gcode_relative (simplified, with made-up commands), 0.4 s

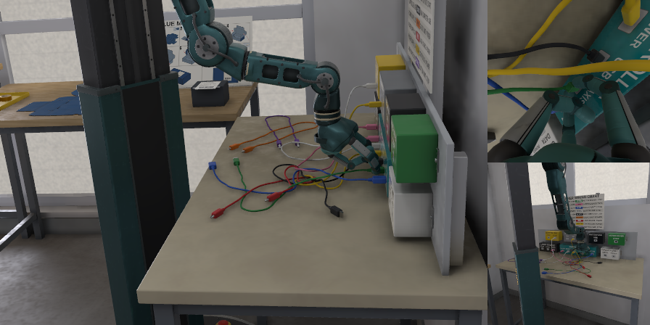R 415 287 41, 50 44 -75, 55 50 67, 23, tips 0 29 105, 14 8 150, -12 7 149. Base. Camera 1246 -815 554, -72 62 -33, 67 74 -7

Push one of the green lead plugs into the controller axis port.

G91 G1 X-0.3 Y0.7 Z1.7 A0.2 B-0.2 C0.0 S8.5
